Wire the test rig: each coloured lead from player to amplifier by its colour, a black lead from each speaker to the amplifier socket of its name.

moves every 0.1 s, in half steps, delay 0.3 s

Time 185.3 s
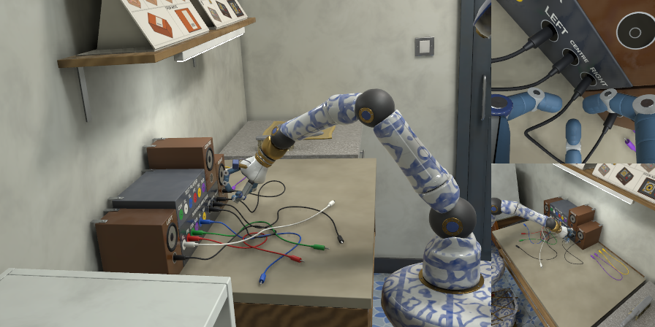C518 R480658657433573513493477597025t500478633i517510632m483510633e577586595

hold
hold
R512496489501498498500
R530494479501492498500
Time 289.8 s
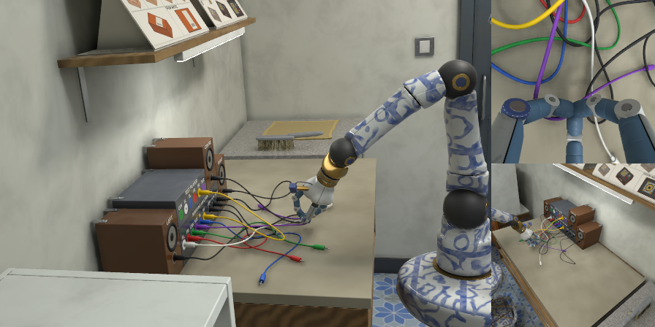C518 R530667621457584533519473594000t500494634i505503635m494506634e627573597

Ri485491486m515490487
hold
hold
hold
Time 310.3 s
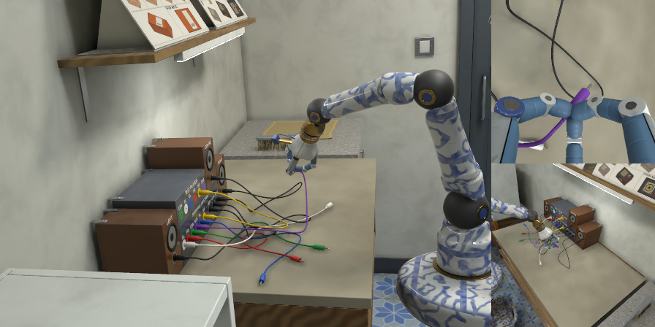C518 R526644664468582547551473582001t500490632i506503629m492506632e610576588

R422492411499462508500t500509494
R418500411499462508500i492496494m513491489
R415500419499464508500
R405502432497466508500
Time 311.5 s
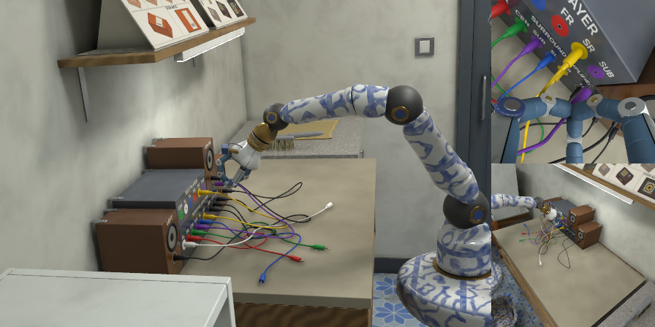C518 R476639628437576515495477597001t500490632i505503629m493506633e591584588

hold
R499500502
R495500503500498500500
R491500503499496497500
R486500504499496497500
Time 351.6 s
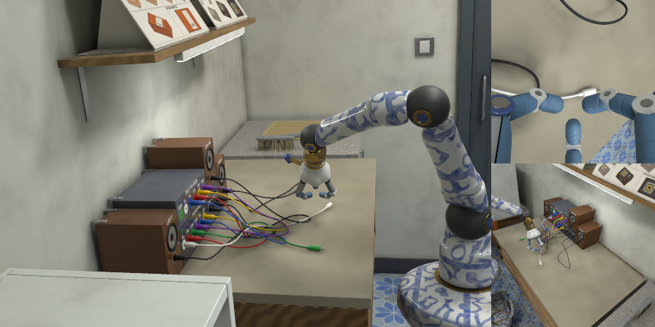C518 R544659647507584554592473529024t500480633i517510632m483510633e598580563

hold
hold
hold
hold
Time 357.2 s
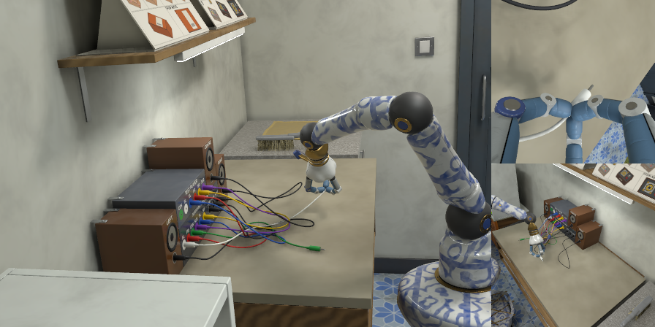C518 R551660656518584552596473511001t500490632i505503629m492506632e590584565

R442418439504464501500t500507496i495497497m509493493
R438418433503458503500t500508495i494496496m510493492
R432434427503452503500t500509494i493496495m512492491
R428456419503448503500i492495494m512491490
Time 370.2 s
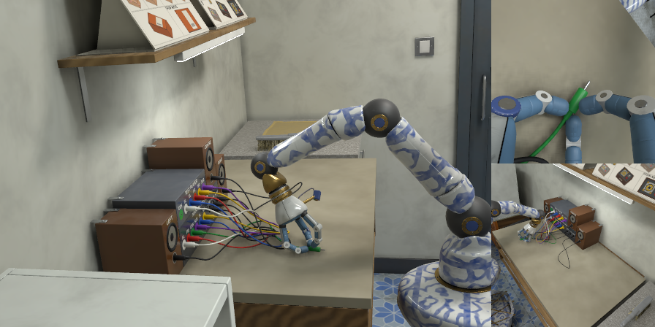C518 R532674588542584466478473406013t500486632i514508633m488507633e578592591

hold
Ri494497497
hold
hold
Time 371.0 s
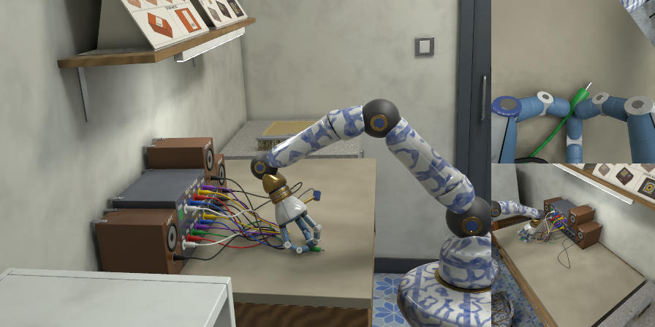C518 R532675588542584466478473406007t500487632i510505629m491507632e578592591

R500462500t500504498i497499499m505496496
R500460500t500505498i497498499m506495496
R500462500t500506497i497498498m506495495
R500466500i496498498m507494494
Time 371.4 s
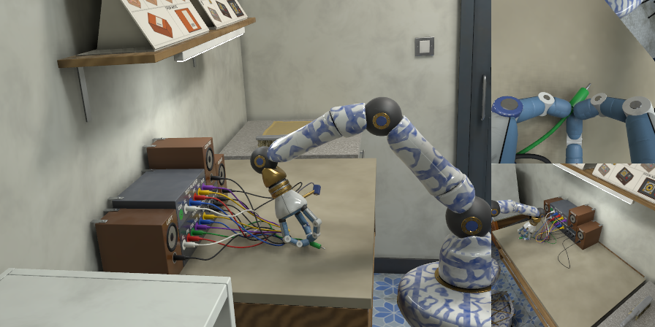C518 R532669588542584466478473406004t500489632i508505629m492506632e580590590

R500478500t500506496i496498498m508494494
hold
hold
hold
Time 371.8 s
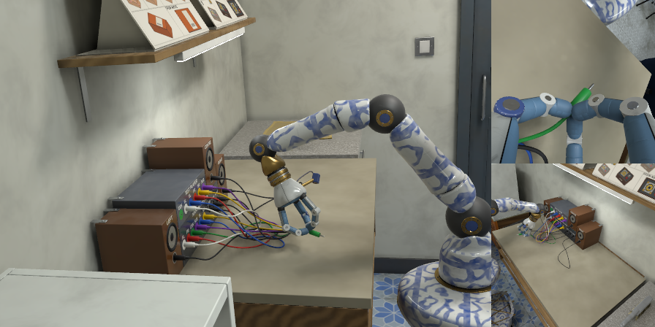C518 R532661588542584466478473406002t500490632i506503629m492506632e582589590

R495488490503502503500
R491474478504508506500
R484460465505528504500
R479450457502550501500
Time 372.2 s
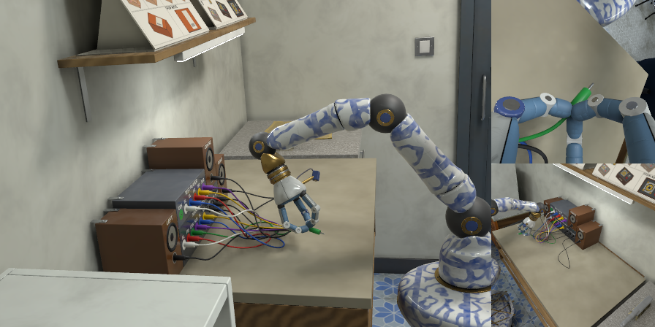C518 R532660588542584466478473406001t500490632i506503629m492506632e582589590

R475446456501562498500
R473448461499564497500t500507496i495498498m509493493
R471452467497566497500i494497497m510492492
R472454472495566496500t500509494i493496495m511492490
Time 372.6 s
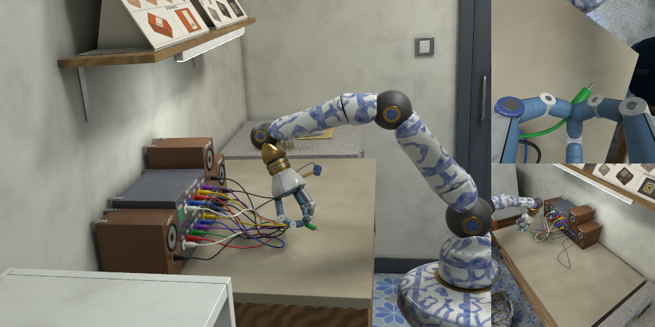C518 R528653581533586461460475412001t500490632i506503629m492506632e586586587

R470458477496564499500t500510494i492496495m513491490
R464462482496564499500i492496494
R460470487494566498500m513491489
R456478492494566498500
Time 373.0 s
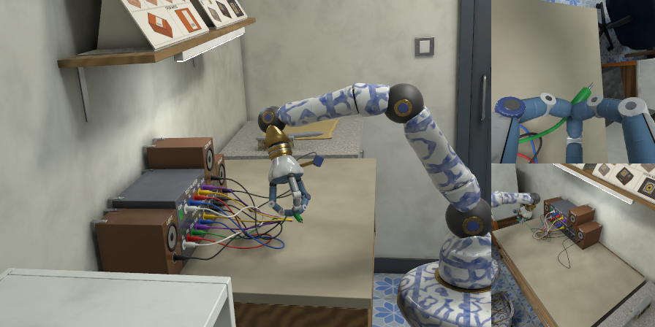C518 R522642573513585449423476441001t500490632i505503629m493506633e592582586

R453488497496564501500
R451494503496566501500
R451498507496566501500
R451500509496564501500
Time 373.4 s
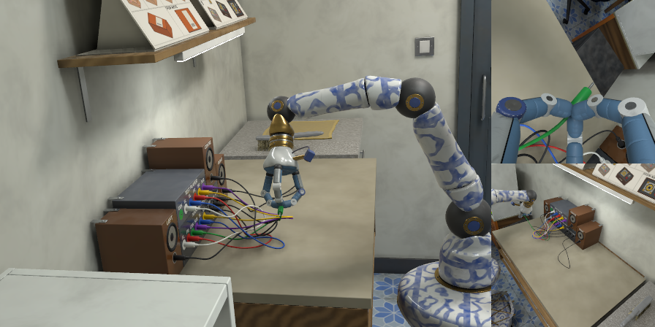C518 R512636569489583446404476484001t500491633i505503630m493507633e598579584

R449500513497564501500
R449500515497566503500
R449500513497566503500
R448500512497564503500
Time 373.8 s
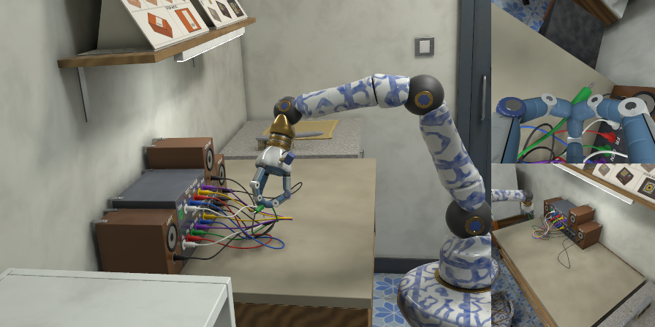C518 R501635571465582454408477531001t500491633i505503630m493507633e602577581

R443500513498564506500
R439502513498566506500
R435504512499566504500e460518455
R431506511499564504500
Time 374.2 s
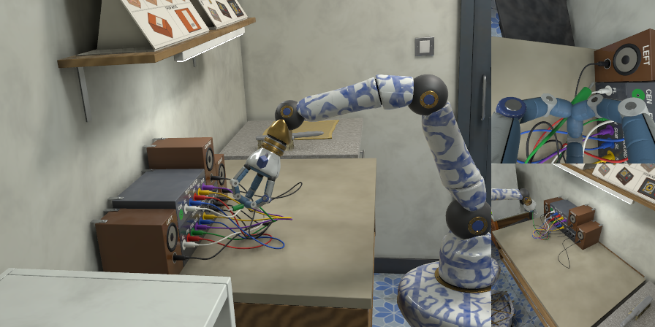C518 R489635574446580474433478571001t500491633i505503630m493507633e603577578

R434514509501554504500
R439522511503542505500
R457524509503524503500
R473520506
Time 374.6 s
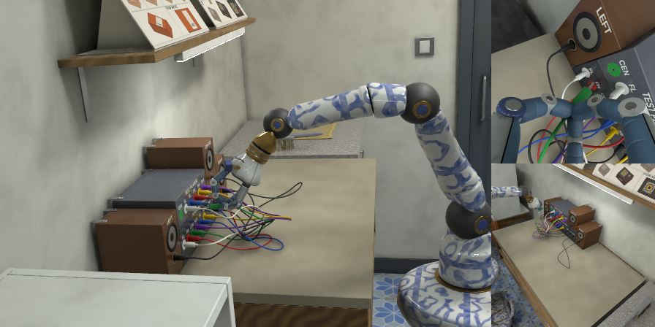C518 R475636578438579500474479594001t500491633i505503630m493507633e595581570

R488512504t500509494i493496495m511491490
Rt500507495i495497497m510492492
hold
hold
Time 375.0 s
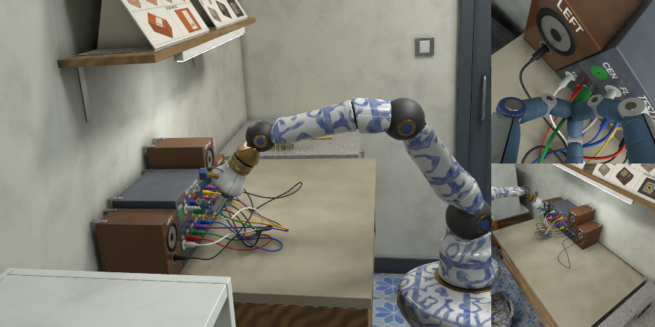C518 R465640580438577514494478597001t500491633i505503630m493507633e585587564

R493500502500498500500
R486500504500496500500
R483502507
R485502506500498500500
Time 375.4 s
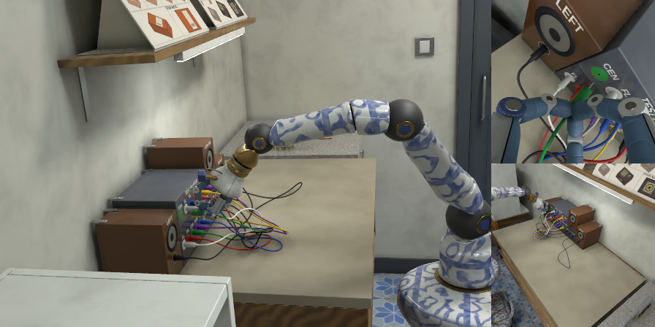C518 R465641580438577514494477597001t500491633i506503630m493507634e585587564

R490504505
R492504504
R494506504
R494506504
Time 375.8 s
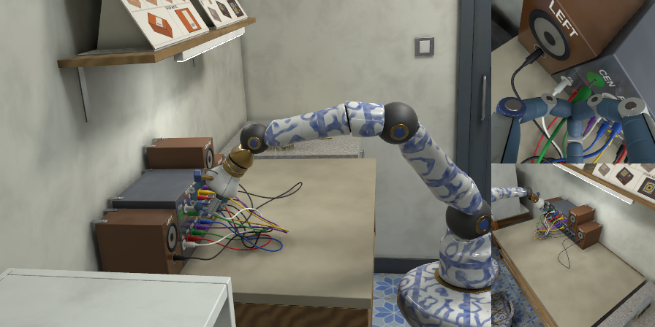C518 R462641581438577513492477597001t500491633i506503630m493507634e582589565

R494504504
R495500503
R493498502
R492498499t500509494i493496495m511491490
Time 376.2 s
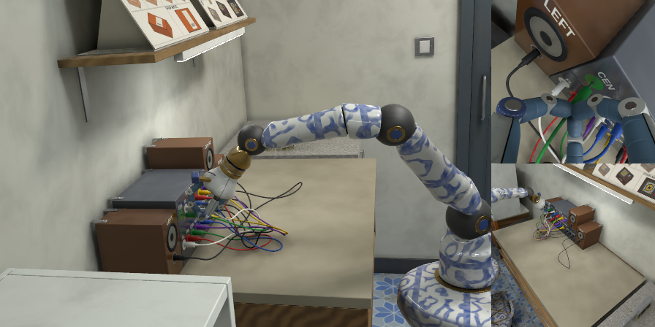C518 R460642582438577513492477597001t500491633i506503630m493507634e580590566

R494498500i492496494m512491489
Rt500510493i491495493m513490488
hold
hold
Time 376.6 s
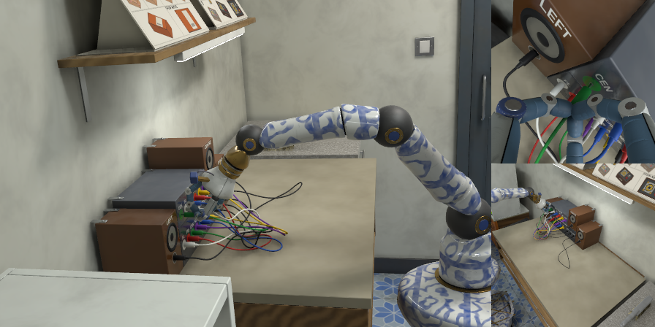C518 R459642582438577513492477597001t500491633i506503630m493507634e579591566

R496500499t500516487i484491485m520486479
R494502500t500523479i477487474m527482466
R489502501t500524478i476486472m528481464
R487502502i476486472m529481463
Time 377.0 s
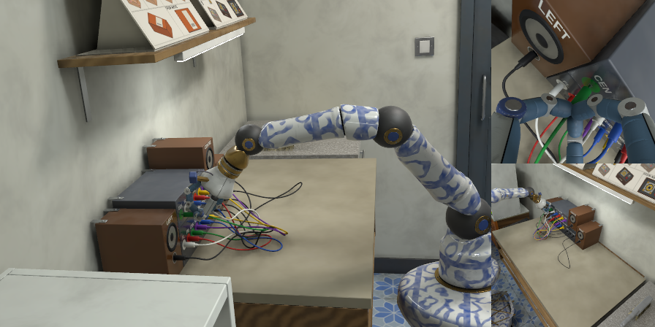C518 R459642582438577513492477597001t500491633i506503630m493507634e579591566

R484502503
R481504506
R482504504
R481506506
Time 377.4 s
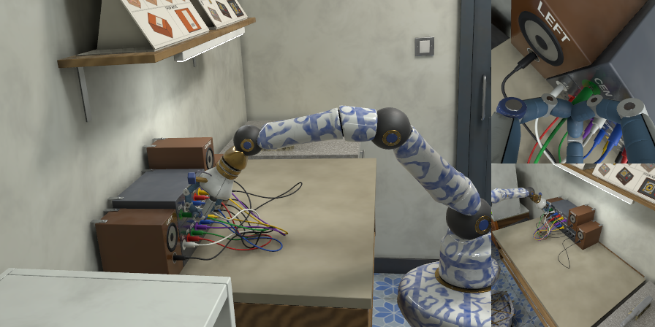C518 R458642582438577513492477597000t500491633i505503629m493507633e578592566

R481506506
hold
R488504504
R495500503
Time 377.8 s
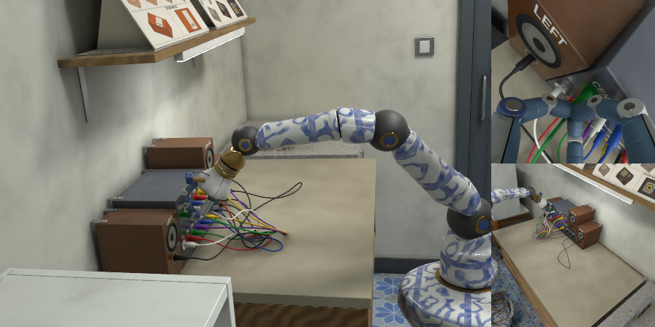C518 R457642582438578513491478597000t500491632i504503629m493507633e576593566

R499500502
R502498501
R502498501
hold
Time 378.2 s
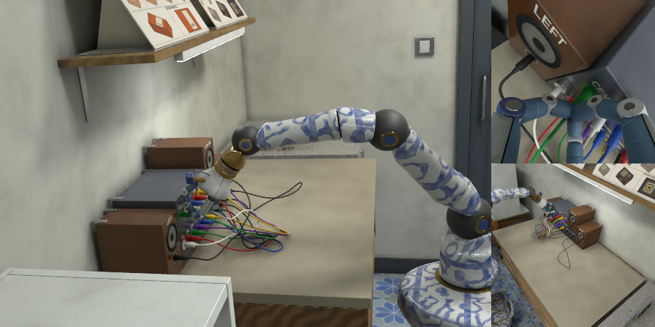C518 R457642582438577512491477597000t500491632i505503629m493507634e577593566

Rt500521481i478487477m527482468
Rt500518484i482489482m523484474
Rt500518485
hold
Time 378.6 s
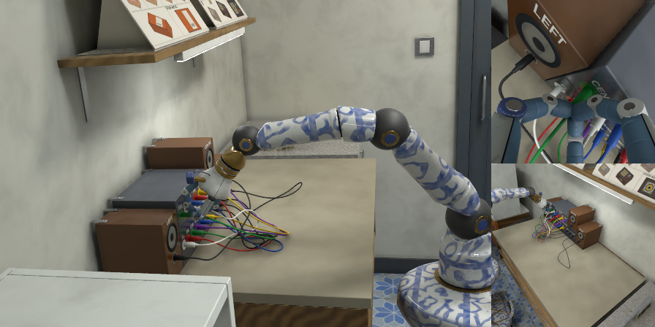C518 R457642583438577513492477597000t500492633i505503630m493507634e577592566

R503500499
hold
Rt500520483i480488480m524483472
Rt500522481i478487477m526482468
Rt500523478i476486473m528481464
Rt500524477i475485471m529480462
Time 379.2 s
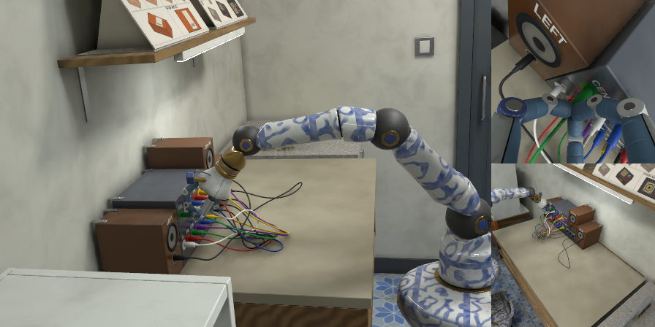C518 R457642582438577513492477597000t500492633i505503630m493507634e577592566

Rt500521480i478486475m527481466
Rt500509490i489493489m514488482
Rt500494498i506503500m497499495
Rt500488500i512507502m489503498
Rt500487501i512508503m487504499
R502498501t500491501i509506503m487505501
Rt500498500m491504501
hold
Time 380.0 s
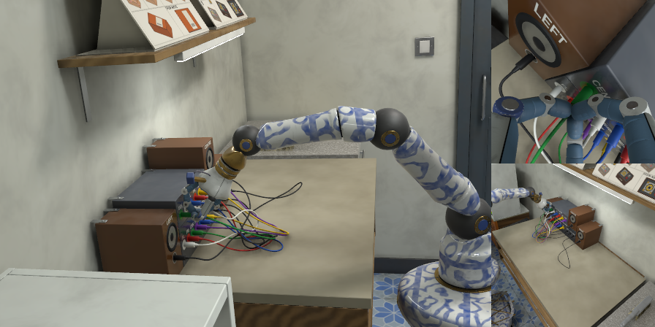C518 R458642582438577513492477597006t500487631i508504629m491507631e577592566

R503500499
R504500499
R509496499m500500501
R516492497m501499501
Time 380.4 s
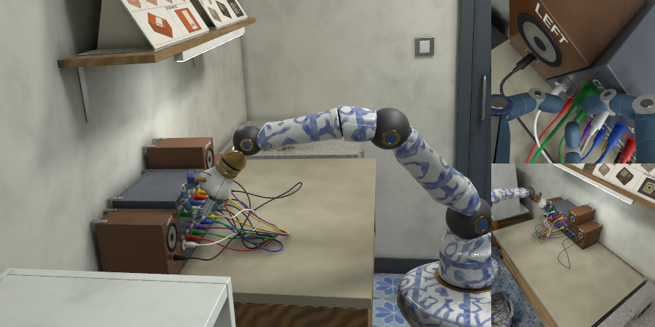C518 R458642582438577513492477597027t500479633i517510632m479511632e578592566

R523484495m502499501
R527474494m503499500
R527468494m503499500
R523468495m503499500
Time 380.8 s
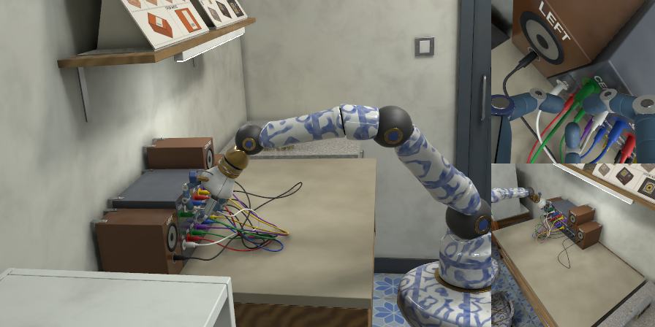C518 R460641582438577513492477597027t500480633i517510632m479512633e580590566

R516478497
hold
R503498499
hold
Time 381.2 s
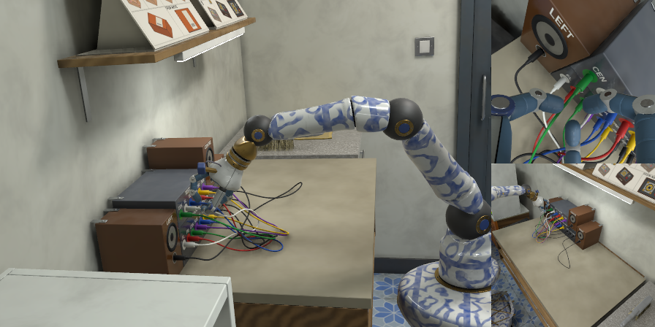C518 R465635581437577513492477597025t500480633i517510632m482510633e585587566

hold
R491506503
R480510504499502502500
R472516508
